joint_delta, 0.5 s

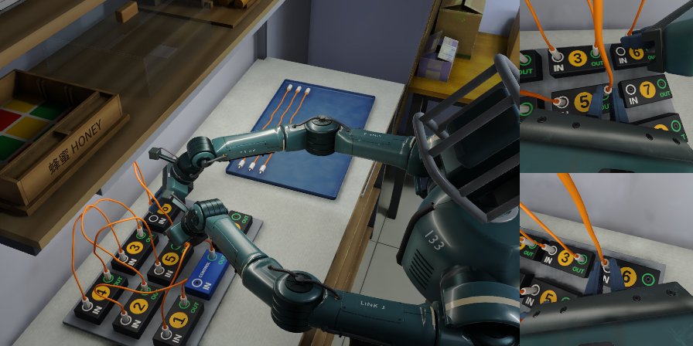R joints 85 21 -84 46 -104 51 12, 755 -186 909, 61 16 -77, 26 -97 1, 13. L joints 92 -2 -101 49 -95 45 22, 673 -94 908, 52 -37 -77, -57 -82 0, 13. Torso joints 320. Base. Camera 340 771 1882, 11 -75 -65, -99 -14 0

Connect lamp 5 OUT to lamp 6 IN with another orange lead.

R493499499498498492501488 L493498496497495493502487 B500500500
